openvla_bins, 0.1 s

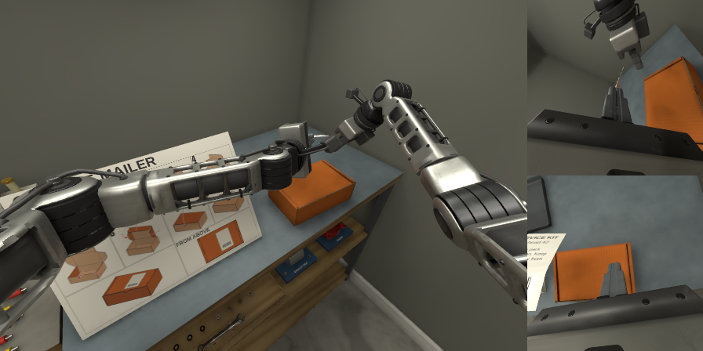R 222 -87 656, -29 43 85, 81 -36 46, 0. L 113 -91 537, 46 -39 80, 17 92 35, 0. Base. Head -6 38. Camera 1370, 0 -79 -61

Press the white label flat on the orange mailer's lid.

128 128 128 128 128 128 0 137 139 140 128 128 128 0 128 128 128 128 128
